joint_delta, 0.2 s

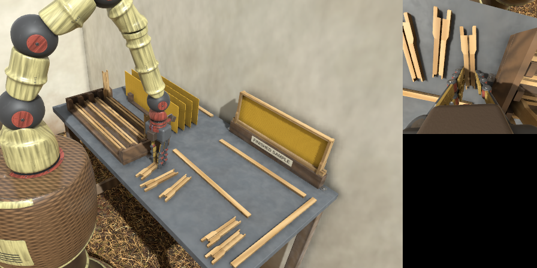R joints 52 20 27 116 0 17 150, 299 -340 20, 0 0 -100, 38 92 0, 26. Torso joints 268. Base. Camera -699 -638 895, 81 11 -58, 19 -98 8

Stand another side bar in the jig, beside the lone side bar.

R500472487512499529500489 B500500500
